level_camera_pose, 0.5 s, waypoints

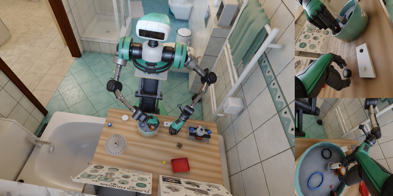R 75 1136 563, 11 96 -25, 90 0 44, 23, tips 15 27 125, 24 65 125, 6 66 126, -10 42 56, -22 41 51. L 257 1196 550, 12 96 -26, 90 0 43, 42, tips 15 -18 124, 24 -75 125, 6 -75 125, -10 -41 66, -21 -39 60. Base. Camera 1220, 3 81 59, 100 -3 0
R519784391511596475590500544023t500500500i500500500m500500500r500500500l500500500 L564799388512596474590500543042t500500500i500500500m500500500r500500500l500500500 B500500500

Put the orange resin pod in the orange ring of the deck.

R519785391511596475590500544008t500509498i499495499m500495498 L564800388513596474590500543040t500498500i500502500m500502500l499500500
